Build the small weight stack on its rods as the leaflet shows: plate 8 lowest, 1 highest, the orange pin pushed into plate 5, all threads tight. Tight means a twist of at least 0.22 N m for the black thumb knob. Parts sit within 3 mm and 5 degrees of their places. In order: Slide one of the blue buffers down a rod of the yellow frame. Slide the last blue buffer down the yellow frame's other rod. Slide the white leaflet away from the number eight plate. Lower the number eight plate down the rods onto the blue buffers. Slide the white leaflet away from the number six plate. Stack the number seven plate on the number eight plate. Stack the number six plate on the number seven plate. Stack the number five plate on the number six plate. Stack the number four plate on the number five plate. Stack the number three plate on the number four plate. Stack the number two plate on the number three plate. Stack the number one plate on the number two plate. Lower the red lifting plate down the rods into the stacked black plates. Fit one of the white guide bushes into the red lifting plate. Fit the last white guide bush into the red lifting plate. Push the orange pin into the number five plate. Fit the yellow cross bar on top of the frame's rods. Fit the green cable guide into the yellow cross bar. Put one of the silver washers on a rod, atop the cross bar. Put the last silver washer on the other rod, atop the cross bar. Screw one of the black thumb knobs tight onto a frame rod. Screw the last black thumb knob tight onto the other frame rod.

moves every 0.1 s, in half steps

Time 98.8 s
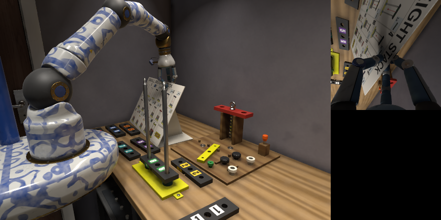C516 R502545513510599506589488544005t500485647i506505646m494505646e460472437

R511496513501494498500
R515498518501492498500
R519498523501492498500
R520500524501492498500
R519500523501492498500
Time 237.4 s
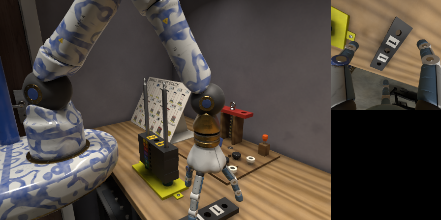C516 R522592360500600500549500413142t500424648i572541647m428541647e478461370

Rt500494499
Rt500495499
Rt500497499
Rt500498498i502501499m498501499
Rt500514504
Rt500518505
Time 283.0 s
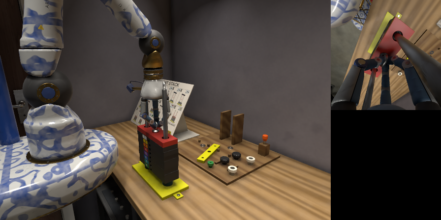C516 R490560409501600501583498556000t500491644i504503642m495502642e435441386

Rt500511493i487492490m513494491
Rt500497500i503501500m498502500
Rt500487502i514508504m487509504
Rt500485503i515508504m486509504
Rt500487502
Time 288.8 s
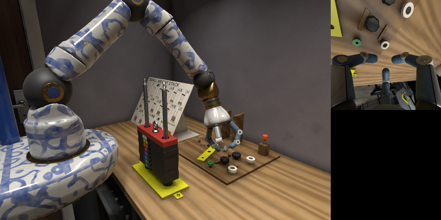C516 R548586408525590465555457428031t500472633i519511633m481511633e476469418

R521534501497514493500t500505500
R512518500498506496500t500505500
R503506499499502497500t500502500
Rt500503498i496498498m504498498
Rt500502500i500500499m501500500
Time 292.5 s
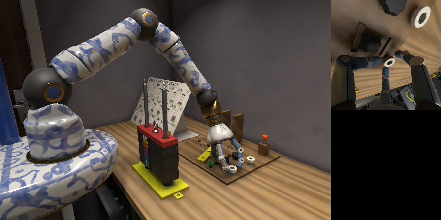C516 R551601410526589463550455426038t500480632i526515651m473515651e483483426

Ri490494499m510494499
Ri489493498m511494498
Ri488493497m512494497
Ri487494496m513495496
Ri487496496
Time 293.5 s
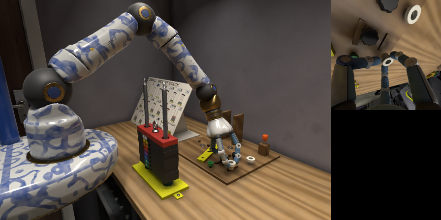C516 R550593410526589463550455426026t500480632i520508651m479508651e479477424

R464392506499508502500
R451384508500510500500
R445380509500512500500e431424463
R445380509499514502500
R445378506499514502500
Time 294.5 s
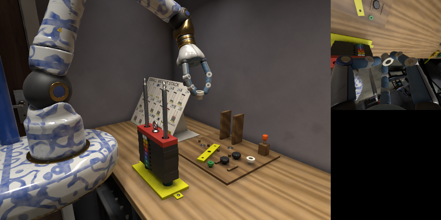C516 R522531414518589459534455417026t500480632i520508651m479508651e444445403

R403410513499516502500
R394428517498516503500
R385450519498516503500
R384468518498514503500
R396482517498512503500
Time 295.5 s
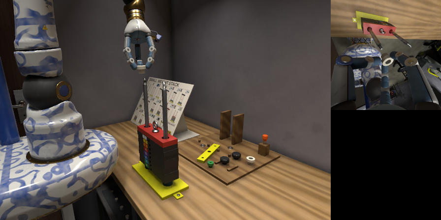C516 R479513420510589456519455413026t500480632i520508651m479508651e427440383

hold
hold
R508508507499500502500
R513516513
R511528513
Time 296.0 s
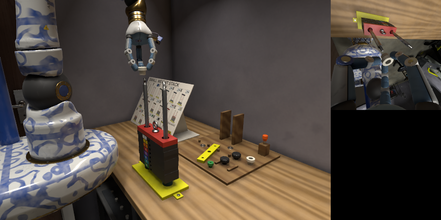C516 R480515422509589455519454413026t500480632i520508651m479508651e428440386

R506536509498500499500
R502532504
R502524501500500500500
R500514500
R501508503
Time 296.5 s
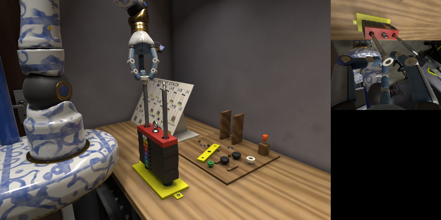C516 R481522423509588454519453414026t500480632i520508651m479508651e429440390

R499506502
R497504498
R498504496
R500504496
R503504499
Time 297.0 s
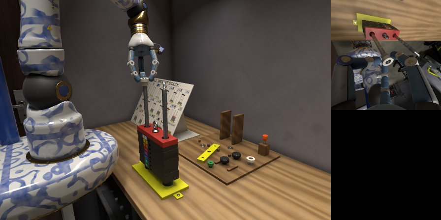C516 R481523423509589455519454414026t500480632i520508651m480508651e429440389

R503504502
R502506501
R498506499
R498504499
hold
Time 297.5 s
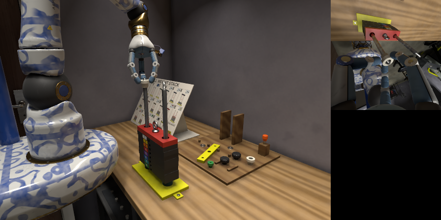C516 R481525423509589455519454413026t500480632i520508651m479508651e430440390

hold
hold
R500514500
R500534500
R501564503
R500586500
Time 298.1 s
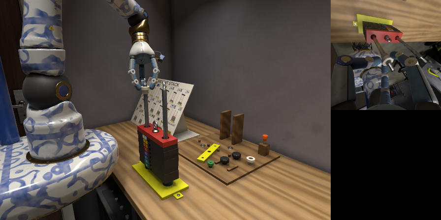C516 R481532423509588454519453414026t500480632i520508651m479508651e431441393

R500598500
R500596500
R500580500
R498560499
R498540499
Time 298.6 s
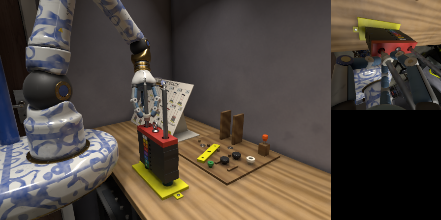C516 R481555423509588454519453414026t500480632i520508651m479508651e437444406

R500526500
R501516503
R501508503
hold
R498500499
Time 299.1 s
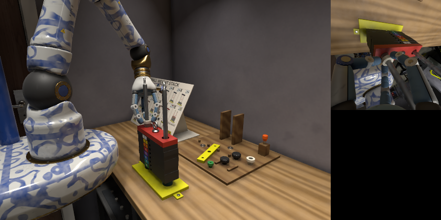C516 R481559423509589454519454414026t500480632i520508651m479508651e438446409

R498502499
R499502497
R502502497
hold
R502502501
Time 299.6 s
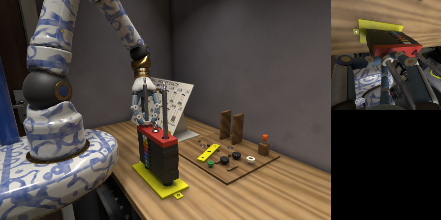C516 R481560423509589455519454413026t500480632i520508651m479508651e438446409

R501502503
R499506502
R498508499
R500512500
R500512500
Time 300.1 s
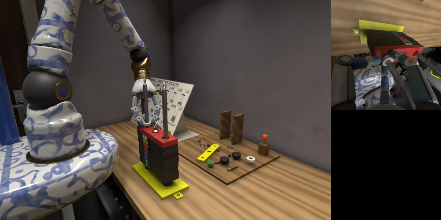C516 R481562423509589455519454413026t500480632i520508651m479508651e439446410

R500508500
hold
hold
Ri510506501m490506501
Ri509505500
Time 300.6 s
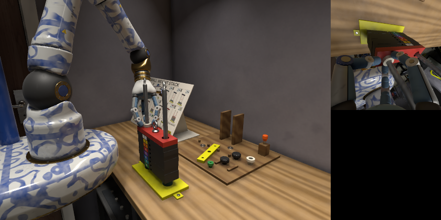C516 R481563423509589455519454414031t500480632i522512651m477511651e439446411

Rm490505501
Ri510503500m489505500
Ri512504500m489506500
Ri510505499m493505499
Ri506505498m496505498
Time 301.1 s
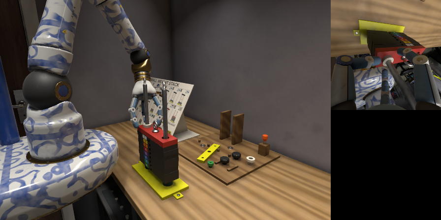C516 R481563423509589455519454413053t500480632i537518650m462519651e439447411

Ri504505497m496505497
Ri502504497m497503497
Ri501502498m499501497
Ri500501499m501500498
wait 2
R499494506
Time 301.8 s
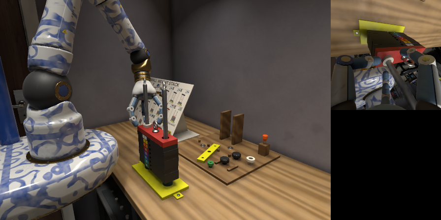C516 R481563423509589455519454413057t500480632i539522647m461522647e439447411

R498486511
R497484512
R498488511
R499492506
hold
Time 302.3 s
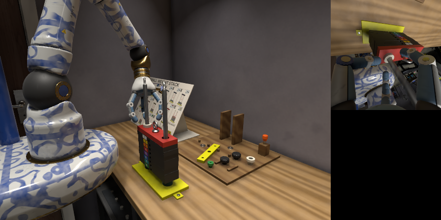C516 R480560425509589455519454413057t500480632i539522647m461522647e438446410

hold
hold
Rt500495504i503502501m497502501
R500500500t500476515i514508503m487508503
Rt500454517i527516501m473516501
Rt500447508i527516498m473516498
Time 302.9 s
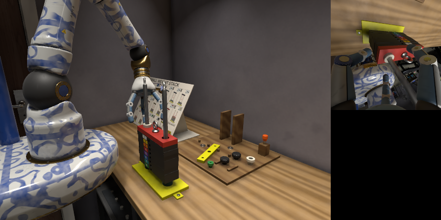C516 R480560425509589455519454413111t500444650i559534650m442534650e438446410

hold
Rt500485498m492505498
Rt500495498
Rt500497499
hold
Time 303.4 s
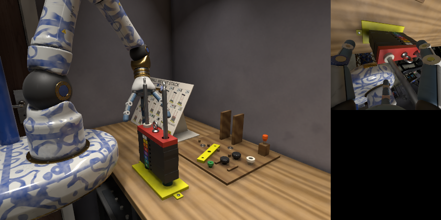C516 R480560425509589455519454413142t500417647i570541647m429541647e438446410

R500500507500496500500t500510500i495497500m505497500
R501500522500488500500t500513500i491494500m510494500
R504500544500472500500t500511500i490494500m509494500
R507500572500456500500t500508499i491495499m509495499
R511502589501442498500t500506500i491495500m509495500
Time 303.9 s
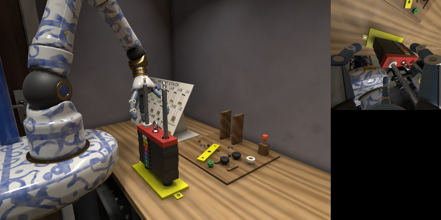C516 R482560437520589458540454421117t500433647i557533647m442533647e438447414

R517502592501434498500t500505500i490495500m509495500
R524504580500430500500t500506500i490494500m510494500
R535510566500428500500t500507500i490494500m510494500
R547514545503428499500t500508500i490494500m510494500
R558516524503428499500t500508500i490494498m510494499
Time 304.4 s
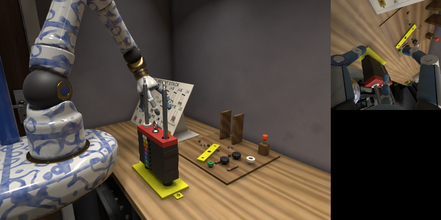C516 R491563456541589479580454461087t500444647i542524647m457525647e438450418

R569518502503430499500t500508500i490494494m510494495
R580522483503430499500t500508500i490494490m510494491
R587526464503430499500t500508500i489494488m511494487
R592528453500430500500t500511495i490495492m510495491
R587526450500436500500t500512490i491495496m509495495
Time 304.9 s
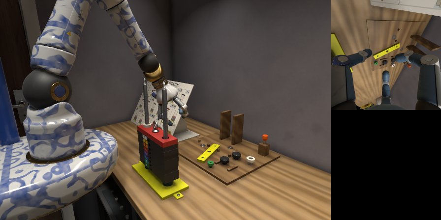C516 R514570450545589507587454517051t500459644i525515633m474515634e447449413

R575522454503448499500t500512488i492495499m509495499
R557516464503462499500t500511491i495497499m505497499
R538510476500474500500t500509496i496497500m505497500
R521504485500486500500t500506498
Rt500505499i498499500
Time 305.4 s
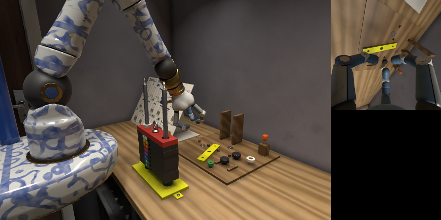C516 R525573444541589519580454539029t500474633i518510633m482510633e459451405

R501500498t500504500
Rt500503500
R501500498t500503499i497498498m503498498
Rt500502500i499500500m500500499
Rt500501499i498499499m502499499
Rt500501501i501501501m499501501
R499500497
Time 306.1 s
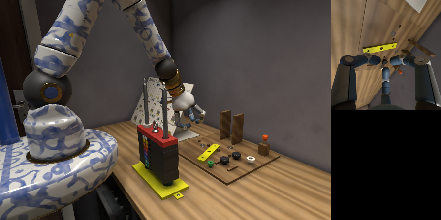C516 R525573444541589519580454538023t500479632i516509632m484509632e459451405

hold
Rt500501500
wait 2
R503498499498498499500
R512500496497498498500
R527502491493496496500
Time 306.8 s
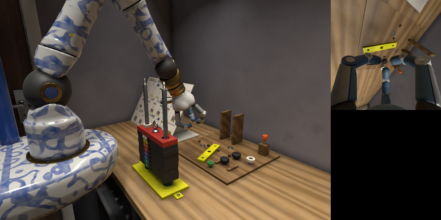C516 R526573443542589519580454540023t500480633i517510633m483510633e460451405

R540504484489496495500e518510504
R548504478484494495500e524514503
R557506472480492497500e531518503
R563508466478490498500e536522503
R566512461474488501500e541526502
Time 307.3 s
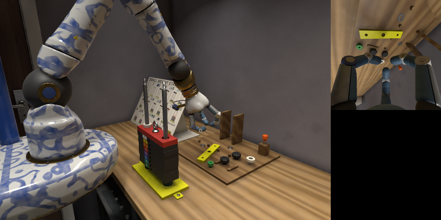C516 R539575436543590508575459552023t500480633i517510633m483510633e467456405

R565516455474486505500e545532499
R562520451475482510500e549536497
R557524453476478516500e549538492
R551528454480476521500e551542489
R545530457485472524500e553546483
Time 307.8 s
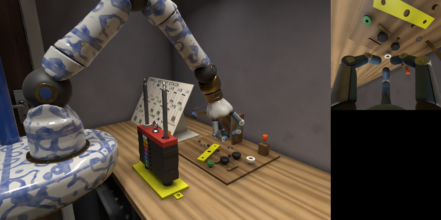C516 R555581424532595494568481571023t500480633i517510633m483510633e481466403

R539530463493468526500e551548477
R535530470501466526500e549550474
R532530478508462526500e548552471
R531526484514458523500e544552466
R528520489522458518500e539550463
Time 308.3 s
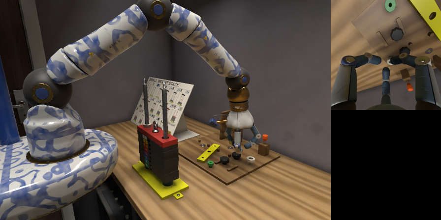C516 R563588417511599501547493588023t500480633i517510633m483510633e494479396

R526514495528458512500e535548462
R526508499531460507500e530546462
R526504499529462502500e526544464
R524500498530466497500e521538466
R523496500529470494500e516534470
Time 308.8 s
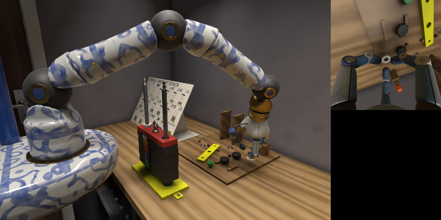C516 R570591417497595530511470595023t500480633i517510633m483510633e502492387

R521494501526474492500e513530475
R517494499520480491500e509522477
R513494498514486492500e506516483
R505496499509492496500e503510490
hold
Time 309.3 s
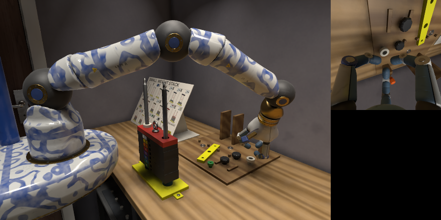C516 R574589418496589545493455589023t500480633i517510633m483510633e504497382

R500500500
hold
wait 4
R499500502
hold
hold
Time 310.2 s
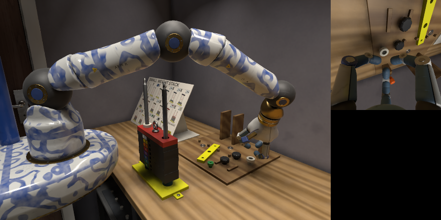C516 R574589418496589545493455589023t500480633i517510633m483510633e504497382

R500498500
hold
Ri497498503m503498503
Ri510506505m490506505
Ri512506505m488506505
R500500500i512507505m488507505
Ri507504504m492504504
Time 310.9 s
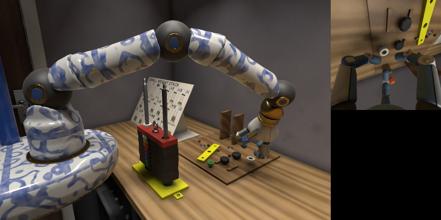C516 R574589418496589545493455589040t500480633i528516640m472516640e504497382

Ri505503504m495503504
Ri505503503m495503503
Ri505503503m495503503
Ri505503503m495503503
Ri504503503m496502503
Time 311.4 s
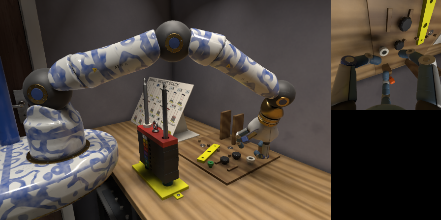C516 R574589418496589545493455589052t500481633i536521645m464521645e504497382

Ri504502502m496502502
hold
hold
R499512502
R500524504
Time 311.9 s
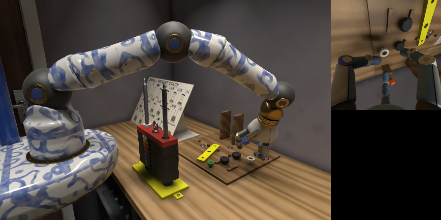C516 R574591418496589545493455589056t500480633i539522646m461522646e504498382

R500540504500498500500
R500546504
R501538503
R500526500
hold
